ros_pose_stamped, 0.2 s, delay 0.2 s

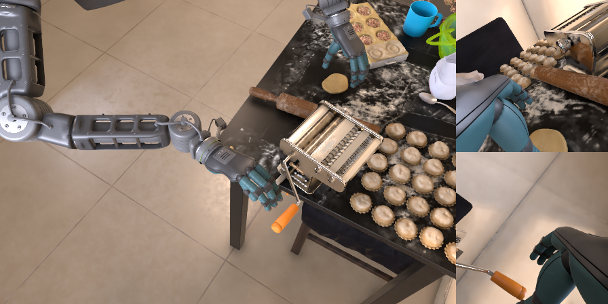R 702 -109 134, 77 10 -64, 63 10 77, 70, tips 15 4 124, 21 89 125, 4 89 125, -13 90 121. L 528 345 62, 11 -13 -98, -99 -1 -11, 91, tips 15 6 124, 20 -100 125, 4 -100 125, -12 -100 122. Base. Camera 940 -398 886, -42 34 -84, 63 78 0
right_pose: {position: {x: 0.7020, y: -0.1088, z: 0.1343}, orientation: {x: 0.591, y: 0.685, z: 0.317, w: 0.286}}
right_gripper: {position: 0.0698}
right_thumb: {thumb_x: 0.0149, thumb_y: 0.0045, thumb_z: 0.1241}
right_index: {index_x: 0.0211, index_y: 0.0893, index_z: 0.1249}
right_middle: {middle_x: 0.0039, middle_y: 0.0893, middle_z: 0.1249}
right_ring: {ring_x: -0.0125, ring_y: 0.0904, ring_z: 0.1213}
left_pose: {position: {x: 0.5277, y: 0.3447, z: 0.0619}, orientation: {x: 0.705, y: -0.704, z: 0.087, w: 0.008}}
left_gripper: {position: 0.0909}
left_thumb: {thumb_x: 0.0146, thumb_y: 0.0063, thumb_z: 0.1240}
left_index: {index_x: 0.0205, index_y: -0.0996, index_z: 0.1252}
left_middle: {middle_x: 0.0040, middle_y: -0.0995, middle_z: 0.1250}
left_ring: {ring_x: -0.0125, ring_y: -0.1000, ring_z: 0.1219}
base: {forward: 0.0000, left: 0.0000, turn_left: 0.000}

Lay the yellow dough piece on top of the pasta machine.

right_pose: {position: {x: 0.6782, y: -0.1194, z: 0.1559}, orientation: {x: 0.590, y: 0.685, z: 0.317, w: 0.286}}
right_thumb: {thumb_x: 0.0152, thumb_y: 0.0045, thumb_z: 0.1243}
right_index: {index_x: 0.0211, index_y: 0.0894, index_z: 0.1248}
right_middle: {middle_x: 0.0037, middle_y: 0.0895, middle_z: 0.1248}
right_ring: {ring_x: -0.0125, ring_y: 0.0903, ring_z: 0.1214}
left_pose: {position: {x: 0.5188, y: 0.3497, z: 0.0412}, orientation: {x: 0.719, y: -0.695, z: 0.003, w: -0.001}}
left_gripper: {position: 0.0914}
left_thumb: {thumb_x: 0.0147, thumb_y: 0.0065, thumb_z: 0.1241}
left_index: {index_x: 0.0204, index_y: -0.0998, index_z: 0.1251}
left_middle: {middle_x: 0.0040, middle_y: -0.1004, middle_z: 0.1250}
left_ring: {ring_x: -0.0124, ring_y: -0.1002, ring_z: 0.1219}
